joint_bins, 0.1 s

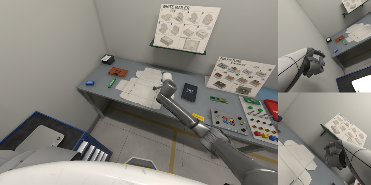R joints 31 19 -46 92 -23 -62 62, 733 -84 994, 51 -6 -86, 86 5 51, 0, tips 27 86 102, 31 118 131, 5 44 71, -10 41 64. L joints -54 73 86 99 103 -90 -15, 238 755 1316, 0 0 -100, -100 0 0, 0, tips 27 -86 101, 31 -118 131, 6 -43 70, -11 -41 64. Torso joints 853. Base. Head 10 50. Camera 129 16 1547, 63 11 -77, 17 -99 0

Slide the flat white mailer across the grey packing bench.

126 128 128 128 130 123 134 0 128 128 128 128 128 128 128 128 128 128 128 128 128 128 128 128 128 128 128 0 128 128 128 128 128 128 128 128 128 128 128 128 128 128 128 128 128 128
